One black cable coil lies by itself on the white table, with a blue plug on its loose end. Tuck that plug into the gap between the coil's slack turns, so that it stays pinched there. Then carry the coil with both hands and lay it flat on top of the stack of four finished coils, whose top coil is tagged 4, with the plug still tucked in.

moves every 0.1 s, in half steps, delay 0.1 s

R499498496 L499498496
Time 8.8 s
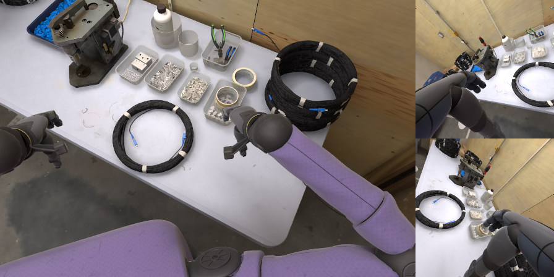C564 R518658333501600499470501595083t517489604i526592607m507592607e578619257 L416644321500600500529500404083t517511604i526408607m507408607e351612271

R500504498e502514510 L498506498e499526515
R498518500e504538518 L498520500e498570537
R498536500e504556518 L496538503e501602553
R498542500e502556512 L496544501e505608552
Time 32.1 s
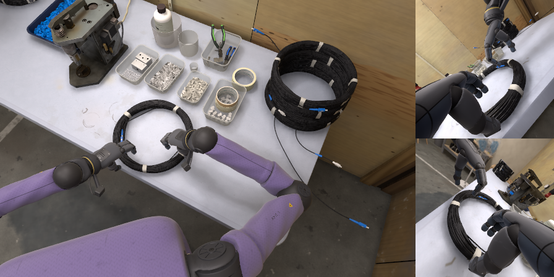C564 R476719347500600500420500560056t517504605i526576606m507576606e560692302 L434718341519595524441530425055t517495606i526425607m507425607e344685279

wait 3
L497496497
Le498494501
hold
hold
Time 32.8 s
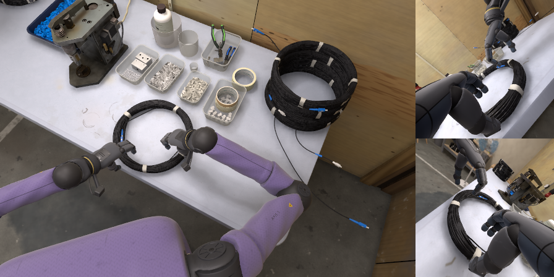C564 R476719347500600500420500560056t517504605i526576606m507576606e560692302 L434718340519595524441531425055t517495606i526425607m507425607e343685279

R499514492t500506500i500495500m500495500 L501516497t500495500i500505500m500505500
R502532488 L501536497
R502542488t500506500i500495500m500495500 L504546499i500505500m500505500
R501542493t500505500i500495500m500495500 L504542500t500496500i500505500m500505500
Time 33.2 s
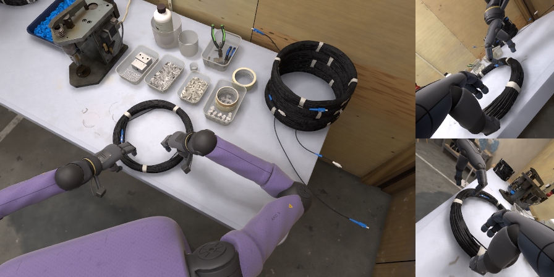C564 R476722346500600500420500560049t517508605i526573606m507573606e561693300 L434722340519595524441530425048t517491606i526428607m507428607e344687279

R500532496t500504500i500495500m500495500 L503534501t500496500i500505500m500505500
R499520496t500504500i500495500m500495500 L500520500t500496500i500505500m500505500
R499508498t500504500i500495500m500495500 L499516498501498502500t500496500i500505500m500505500
R500502500t500504500i500495500m500495500 Lt500496500i500505500m500505500
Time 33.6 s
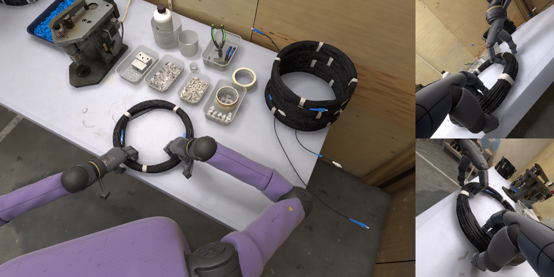C564 R476730345500600500420500559038t517513605i526567606m507567606e561695298 L435728341520595524441531426039t517488606i526434607m507434607e345691278

Ri500495500m500495500 Lt500496500i500505500m500505500
Rt500504500i500495500m500495500 Lt501500500i500505500m500505500
Ri500495500m500501500 Li500505500m500500499
Rt500504500i500495500m500501500 Lt501498500i500501499m500501499
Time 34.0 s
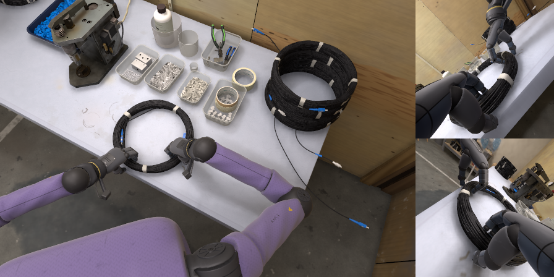C564 R476730345500600500420500559029t517517605i526561607m507561607e561695298 L435728341518595524441530425034t516488605i526439607m507439607e346691278

Rt500504500i500495500m500502500 Lt501489500i500506498m500503499
Rt500504500 Lt502478497i500513496m500507498
Rt500499500i500494500 Lt503467491i500520491m500511496
Rt500501500i500498499m500498499 Lt504466490i500519491m500509497
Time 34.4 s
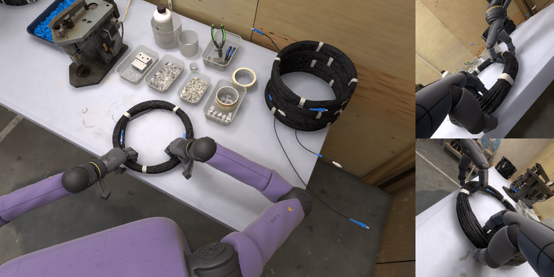C564 R476730345500600500420500559025t517520606i526561607m507561607e561695298 L435728340518595524441530425030t516487605i526442606m507442606e346691278

Rt501513497i500489496m500493498 Li500514493
Rt502526492i500482493m500489497 Lt504466489i500516493m500507498
Rt503532487i500477490m500487496
hold
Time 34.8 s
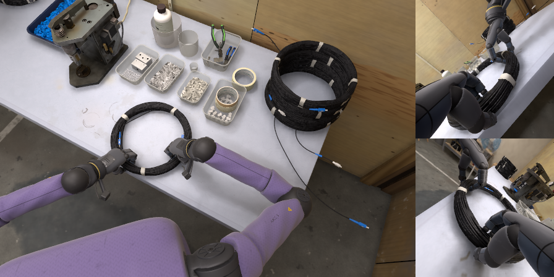C564 R476731345500600500419500559020t517523605i526559606m507559606e561695298 L435728340518596523441529425021t516484605i526448604m507448604e346691278

Ri500478490m500488496
R501490502 L502506506
R500472500 L500488506503500497500e497490503
R500452500503502501500 L500466506505502496500
R501436497504504500500 L500444506
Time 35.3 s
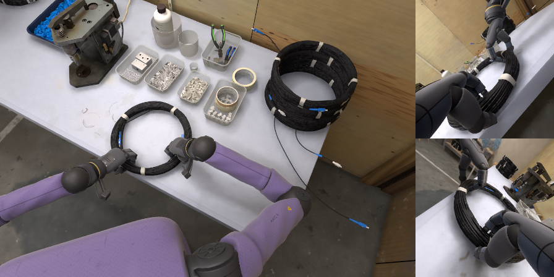C564 R476729345501600499419501559020t517523605i526558606m507558606e561695299 L435728340518596522441529425021t516485605i526449604m507449604e345690278

R501430493 L502436499503502497500t504464487i500521490m500512496
R508432493503502501500 L508436499503502497500
R519436493504504500500 L520444501503504497500
R536444492506508500500 L536454505505508496500
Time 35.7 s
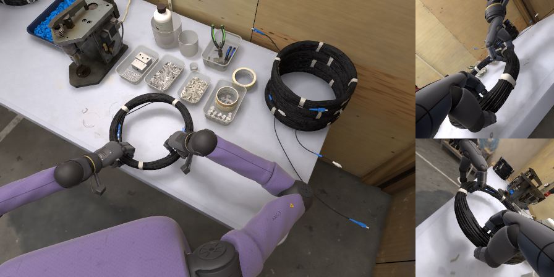C564 R478716345502600500421502561020t517523605i526558606m507558606e561690302 L436716341521595524440532427020t516483605i526448606m507448606e344684280

R550452491508510499500 L552464507507510495500
R563464490509510496500 L564474509508512493500e545492525
R571470489509512496500 L572482508506512493500
R573474488509512496500 L574486507506512493500
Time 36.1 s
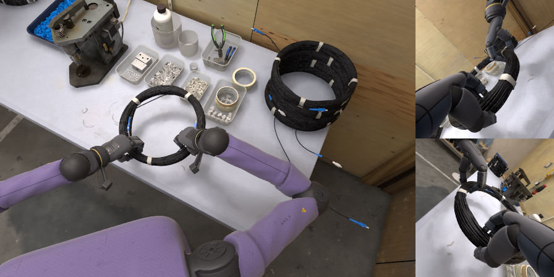C564 R488707344506600504425502567020t517523605i526558606m507558606e569680296 L446708343526593526436537433020t516483606i526448606m507448606e351681285

R574474485509510496500 L575486504506510493500
R571474482508510499500 L574486501506510493500
R572472480508510499500e513358419 L574484496507510495500
R573474479508508499500e498386419 L577484493507508495500
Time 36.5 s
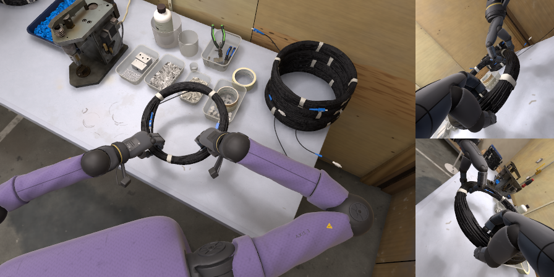C564 R505703341510599508431501573020t517523605i526558606m507558606e579654280 L463706344532591527432542440019t515483606i526448606m507448606e363681289

R573474479508508499500e491408419 L579484492506508493500e559484517
R573478477507510497500 L577486493506508493500e559474517
R570478480507510497500 L572486497507510495500
R564480487507506497500 L569488500505508496500
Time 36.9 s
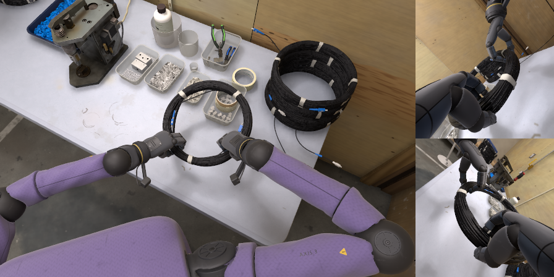C564 R523698336515598511438501579020t517523605i526558606m507558606e577629258 L482703343538588529430548447019t515483606i526449606m507449606e379677293

R559482496507506497500 L563490507505506496500
R555486504506506500500 L558492515502506495500
R551488510506504500500 L553494520503506497500
R541490511506504500500 L542496520503504497500
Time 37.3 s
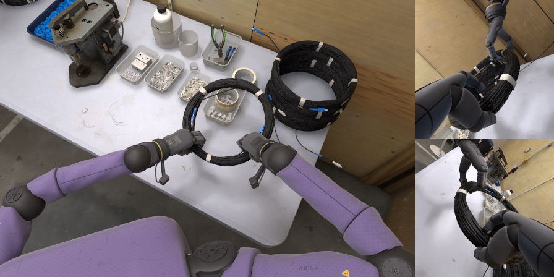C564 R535696336518598512442500581020t517523605i526558606m507558606e576626252 L494701345542586528428551452019t515483606i526449606m507449606e389675294

R528492510 L530496516503502497500
R512492504
R502494499503500501500 L503496501
R497494497
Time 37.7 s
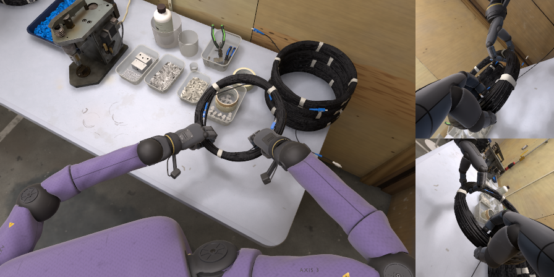C564 R542695338519597513444500583020t517523605i526558606m507558606e576626250 L502701349544585529428553455019t515483606i526449606m507449606e398673293

Lt506464487
hold
Lt504475494i500514494m500507497
R499494498503496501500 L500496496500498500500t500494499i500503498m500502499
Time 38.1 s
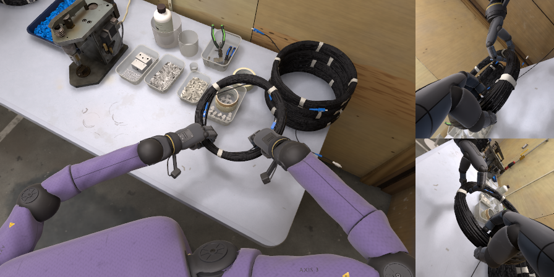C564 R542695338520597513444500583020t517523605i526558606m507558606e576626251 L502701349544585529428553455020t516484606i526449606m507449606e398673293

R502492499 L500494494t500501500i500498500m500498500
R502492499 L494492490501498497500t500503499i500496500m500496500
L484492487503498497500t500504499i500492500m500492500
L474492483503498497500t501515499i500479500m500480500
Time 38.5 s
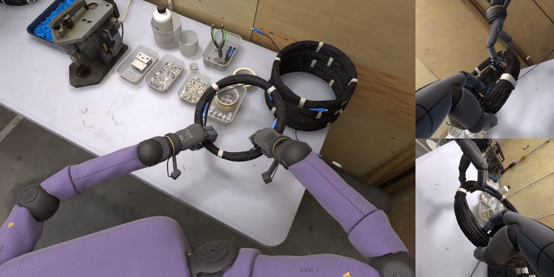C564 R542695339520597513443501582020t517523605i526558606m507558606e576626251 L501700348545584530429554454026t516487605i526445606m507445606e397674293

R499494498505498502500 L472496479502500495500t501522499i500470500m500473501
L479510480502500495500t501519499i500470500m500472501
R500492500 L488520487503500497500t500512499m500480500
R505490502 L500524496503500497500t500506499
